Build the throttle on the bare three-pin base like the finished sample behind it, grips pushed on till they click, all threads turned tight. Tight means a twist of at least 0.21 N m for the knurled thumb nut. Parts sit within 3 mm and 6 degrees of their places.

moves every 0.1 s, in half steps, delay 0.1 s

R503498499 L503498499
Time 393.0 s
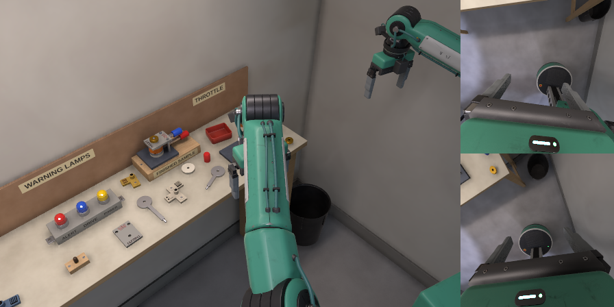C544 R612683504500600500591500541110e679655445 L512681408500600499591500541110e516653319

R503494499 L503494499
R503484499e497488503 L503482499e501484504
R503468497e499470504 L504466499e499466504
R505454497e495460503 L505452497e501456504
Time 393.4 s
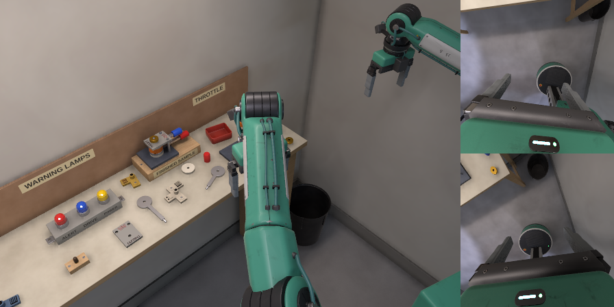C544 R612681504500600500591500541110e679654445 L512678408500600499591500541110e516651319

R505444497e489462501 L503444497e504454508
R503450499e491464503 L503450499e502456507
R503456499e492462504 L503456499e500458506
R504458499e495462503 L503458499e500458506
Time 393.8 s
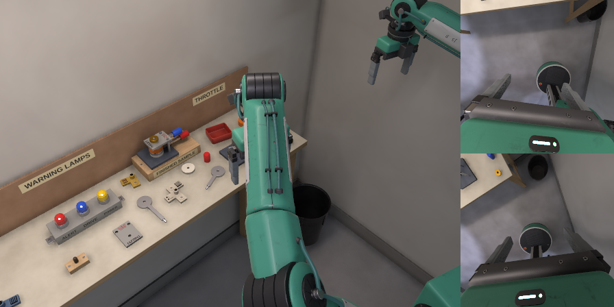C544 R612670504500600500591500541110e678645445 L512668407500600499591500541110e517642319

R503458499e495462503 L504456499e500458506
R503458497e497462503 L505456497e498458506
R503460497e497462503 L503458497e499458504
R504466499e499462504 L503466499e497460503
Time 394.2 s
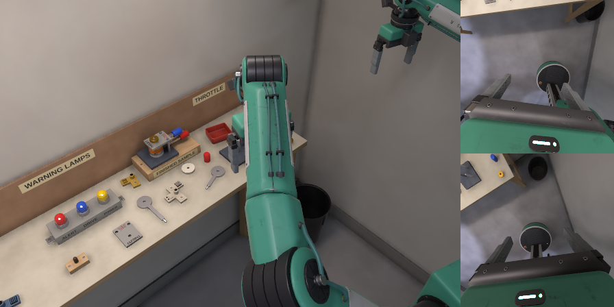C544 R612661504500600500591500541110e679636445 L512659407500600499591500541110e516633319

R504480499e501474504 L504480499e497472503
L503492499
hold
hold
